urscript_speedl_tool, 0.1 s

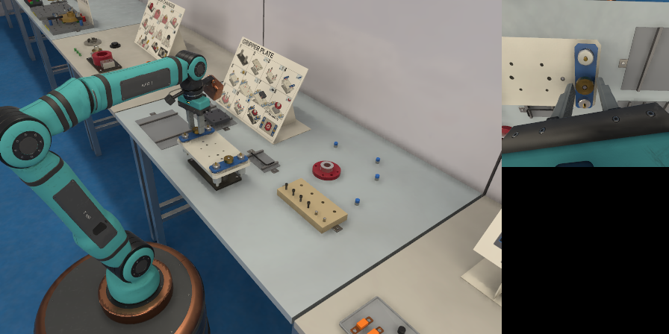R -192 729 1216, 1 100 0, -75 1 66, 38. Base. Camera 1700, 0 59 80, 100 1 0

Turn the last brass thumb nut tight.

speedl(in_tool([0.002, 0.002, 0.008, 0.06, -0.06, -2.13]), a=5)
rq_move(166)
set_base([0.000, 0.000, 0.00])
